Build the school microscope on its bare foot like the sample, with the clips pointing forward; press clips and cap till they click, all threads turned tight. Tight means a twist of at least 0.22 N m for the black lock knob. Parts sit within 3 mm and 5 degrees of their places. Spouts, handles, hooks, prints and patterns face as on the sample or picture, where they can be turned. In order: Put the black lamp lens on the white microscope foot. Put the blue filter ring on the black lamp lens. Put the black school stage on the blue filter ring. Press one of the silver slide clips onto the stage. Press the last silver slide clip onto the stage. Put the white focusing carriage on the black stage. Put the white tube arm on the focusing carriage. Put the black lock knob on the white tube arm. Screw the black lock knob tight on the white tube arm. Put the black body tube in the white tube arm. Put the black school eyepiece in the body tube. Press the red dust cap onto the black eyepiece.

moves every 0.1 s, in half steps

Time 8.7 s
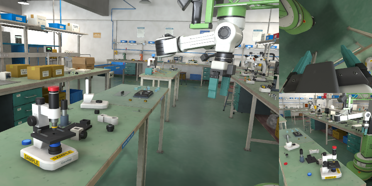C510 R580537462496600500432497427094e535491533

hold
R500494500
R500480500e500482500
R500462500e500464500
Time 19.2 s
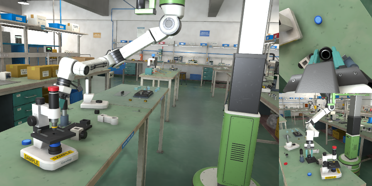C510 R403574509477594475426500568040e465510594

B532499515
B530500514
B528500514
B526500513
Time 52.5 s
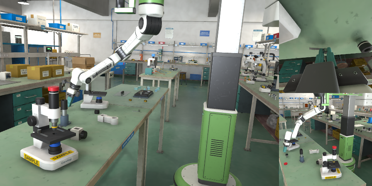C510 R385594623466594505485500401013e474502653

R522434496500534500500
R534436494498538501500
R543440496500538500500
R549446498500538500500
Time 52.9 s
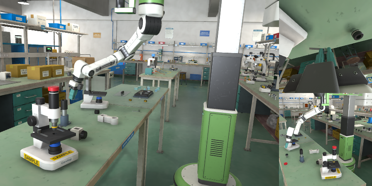C510 R392580622468594514459500409013e480501657

R556452500500540500500
R561456507500540500500
R562460513500538500500
R565468520499538498500
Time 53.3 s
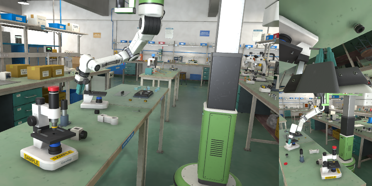C510 R405572624473594522435499424013e489502660

R565474529499540498500
R561480538500540500500
R556486548500538500500
R548494557500538500500
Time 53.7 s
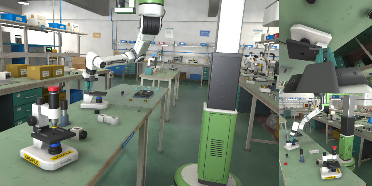C510 R418568633480594528417499445013e500504662

R539500559500536500500
R528504550500530500500
R515506537500522500500
R506504519
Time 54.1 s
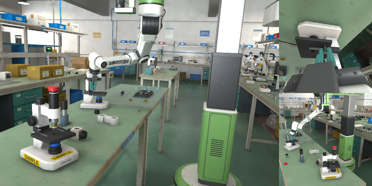C510 R423569642485594531407498462013e507505662

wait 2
R500500500
hold
R500502500
R498508501
R498514501
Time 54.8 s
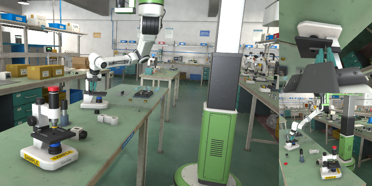C510 R422570643486594532407498462013e507506662

R498518501
R500520500
R500522500
R500520500
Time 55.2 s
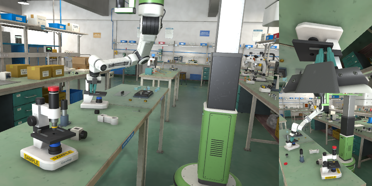C510 R422573643485594532407498462013e507507661

R500526500
R500528500
R501528502
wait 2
R500516500498500499510
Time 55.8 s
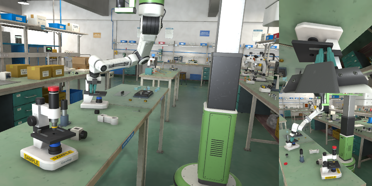C510 R422573643485593533407498462013e507507661

R502504499
R502502499
hold
R500498500
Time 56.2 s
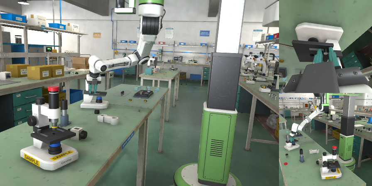C510 R422574643485594532407498462023e507507661

hold
hold
hold
hold
R503484495
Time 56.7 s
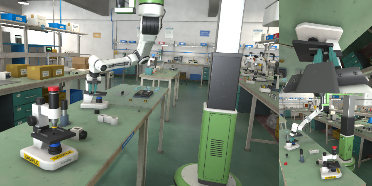C510 R422573643485594532407498462023e507507661

R505466490
R507448488
R505442488
R504450493
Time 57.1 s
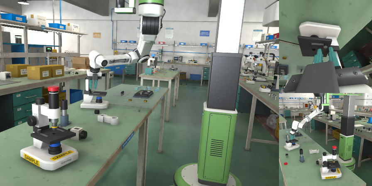C510 R423564640485594532407498462023e507504663

R501464498
R500480500
hold
hold
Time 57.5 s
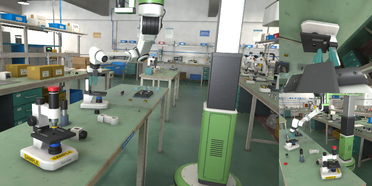C510 R423559640485594532407498462023e506502664

hold
B497499500
B489496500
B478491500
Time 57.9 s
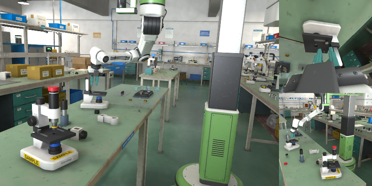C510 R427559640485594532407498462023e508502664

B468486500
B460483500
B453480500
B449479500
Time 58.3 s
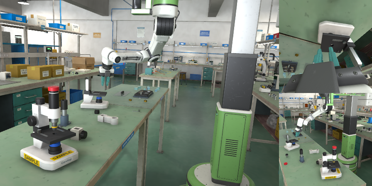C510 R447559643485594532407498462023e527502667

B448479500
B451479500
B455481501
R500500500 B462484500
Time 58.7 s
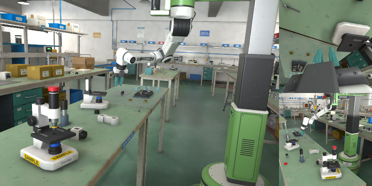C510 R469559646485594532407498462023e550502670

B471488500
B482493500
hold
hold
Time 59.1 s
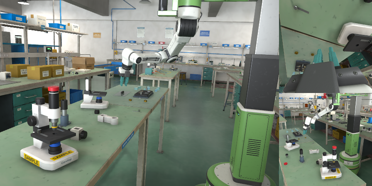C510 R476559647485594532407498462023e559502671

hold
hold
hold
hold
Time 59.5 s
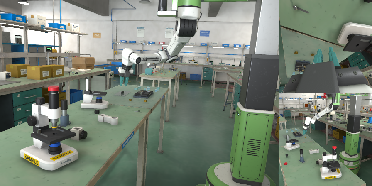C510 R476559647485594532407498462023e559502671

R512504492495490497507
R525512484488480493500
R534522480483472491500
R535528477482470489500
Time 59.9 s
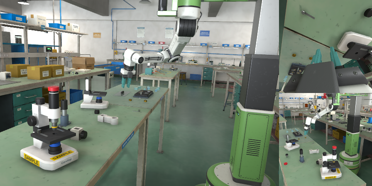C510 R481563643486597521414499449030e563501672

R535532479481468487500
R534534480481468487500
R534538481483468484500
R534538481483468484500
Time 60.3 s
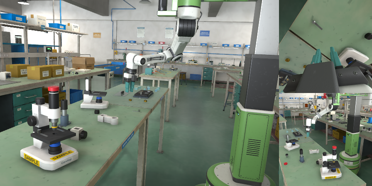C510 R488570639493600506428499430030e568499673

R532538482485466484500
R532538482486468481500
R531538485486468481500
R531538485488468481500
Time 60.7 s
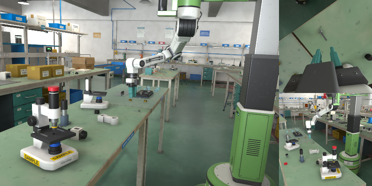C510 R495578636506600495447499416030e566497674

R531538486490468480500
R531540486490468480500
R530540487492468479500
R530538489494468479500
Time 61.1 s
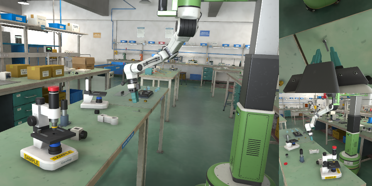C510 R501587633522597492468500405030e560496674

R524532491494472481500
R517526495496480487500
R508514498498488492500
R504504499
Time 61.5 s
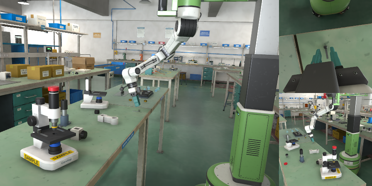C510 R504592632532595493480499402030e554497672

hold
hold
hold
R506520500
R514538498502502499470
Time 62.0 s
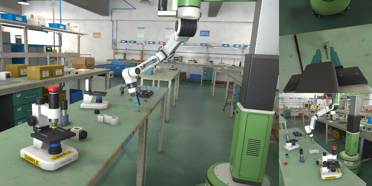C510 R505593632532595493480500402030e554498672

R518544497
R513534496
R508520500
hold
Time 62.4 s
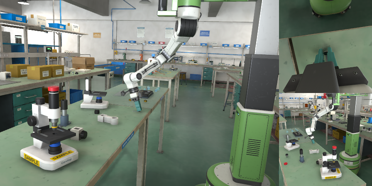C510 R508600631532594494479500402014e555502670

hold
hold
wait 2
R498480501500506500500
R498460499500514500500
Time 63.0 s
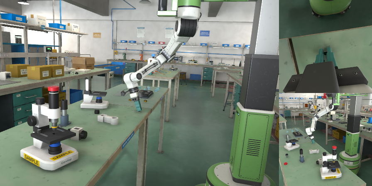C510 R508599631532594493478500402013e555501671

R492452500500524500500
R486456502500534500500
R478460504500540500500
R474462504500540500500
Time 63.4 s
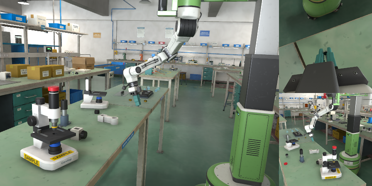C510 R505590632529595486457500410013e559499673

R468466505499540498500
R464468506499540498500
R463472509500540500500
R462474511500538500500
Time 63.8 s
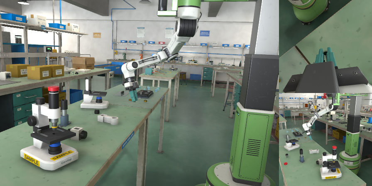C510 R498583633525594478433501426013e560499673

R461476510498538501500
R459478510500540500500
R457480511500540500500
R457480511500540500500
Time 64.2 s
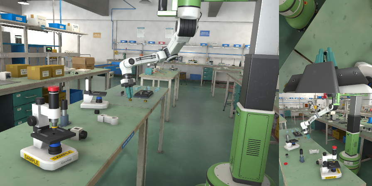C510 R489578636518594472414501448013e559500672

R457482511500540500500
R455484511500540500500
R454484514500540500500
R456484513501538502500
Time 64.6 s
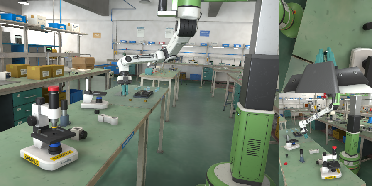C510 R480575638509594468403501475013e557501671

R456486513501538502500
R456488513500540500500
R454488514498540501500
R454488514498540501500
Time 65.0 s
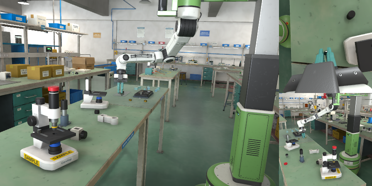C510 R470572641499594466400501504013e555503670

R454490514500540500500
R454490514500540500500
R455490516500540500500
R452492514501540502500e482502495
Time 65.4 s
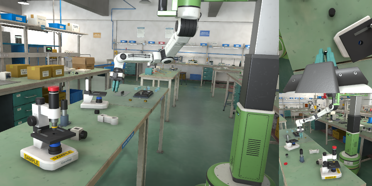C510 R461570644490594468405501532013e552504668

R452492514501540502500
R455492516500540500500
R455494516500538500500
R455496518500538500500
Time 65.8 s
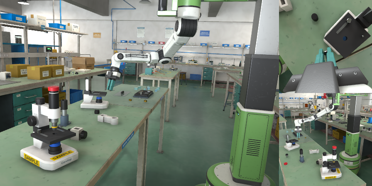C510 R451569648481594472419501558013e548505667

R453494516501540502500
R455494516501540502500
R455496516500540500500
R455498518500540500500e472500490
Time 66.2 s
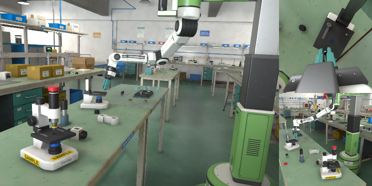C510 R441568651473594478439501579013e542507664

R453498518500540500500e469500488
R453498518501540502500e469502486
R455500516501540502500
R455500518501540502500
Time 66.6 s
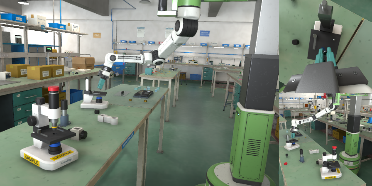C510 R431568655468594487464501593013e536507662

R457502517500540500500
R459504516500538500500
R463504515501532502500
R472504512501526502500
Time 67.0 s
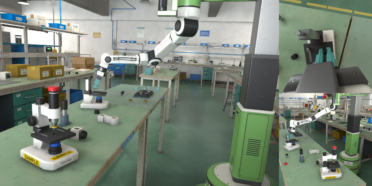C510 R422569658465594496490501600013e528508657

R485502506500516500500
hold
hold
hold
hold
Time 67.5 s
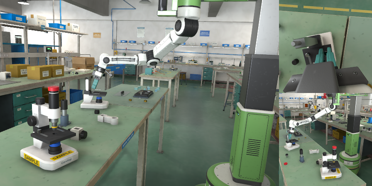C510 R421569659465594498497501600013e526508656

R500506500
R498512501
R500516500
R500518500
